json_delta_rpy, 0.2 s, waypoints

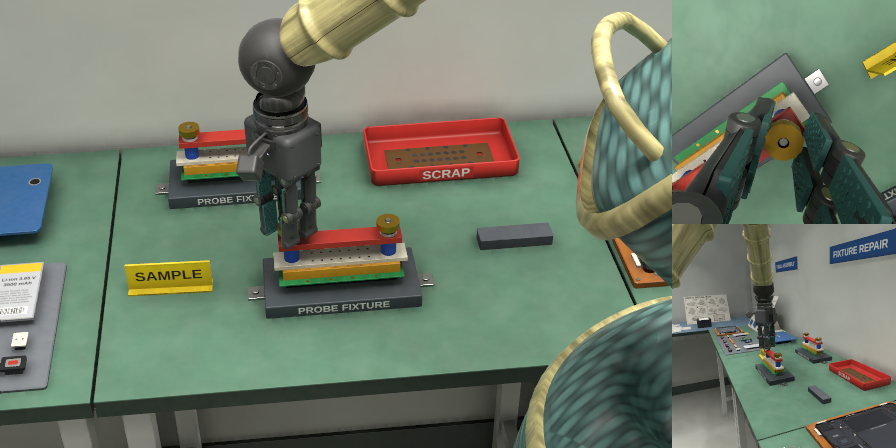R 709 -44 116, 0 0 -100, 99 15 0, 27. Camera -243 524 963, 66 -44 -61, -57 -82 -3

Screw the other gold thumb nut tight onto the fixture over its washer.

{"arm": {"position": {"x": 0.0, "y": -0.4, "z": -0.2}, "rotation": {"roll": -0.5, "pitch": 0.2, "yaw": -2.5}, "grip": 0.33}}
